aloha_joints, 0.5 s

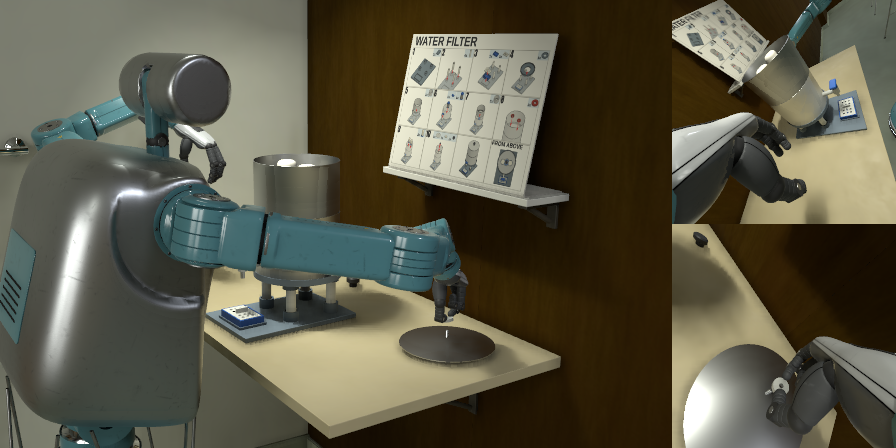R joints 95 30 -90 77 -118 51 -146, 685 -129 57, 0 0 -100, 93 36 0, 9, tips 18 30 107, 18 62 108, 6 45 65. L joints 72 101 -36 96 126 -85 -46, 410 479 288, 0 0 -100, -64 76 0, 47, tips 16 -16 124, 24 -78 125, 6 -78 125. Torso joints 167. Base. Camera -333 -1284 618, 53 82 -23, 84 -54 1
[1.263, 1.755, -0.633, 1.682, 2.196, -1.486, -0.802, 0.49, 0.016, -0.016, 0.124, 0.024, -0.078, 0.125, 0.006, -0.078, 0.125, 1.653, 0.517, -1.573, 1.336, -2.054, 0.883, -2.543, 0.09, 0.018, 0.030, 0.107, 0.018, 0.062, 0.108, 0.006, 0.045, 0.065, 0.167, 0.000, 0.000, 0.000]

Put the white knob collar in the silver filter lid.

[1.263, 1.755, -0.634, 1.682, 2.197, -1.485, -0.802, 0.49, 0.016, -0.016, 0.124, 0.024, -0.077, 0.125, 0.006, -0.079, 0.125, 1.626, 0.503, -1.581, 1.311, -2.078, 0.853, -2.536, 0.00, 0.018, 0.032, 0.105, 0.019, 0.058, 0.106, 0.006, 0.045, 0.064, 0.167, 0.000, 0.000, 0.000]
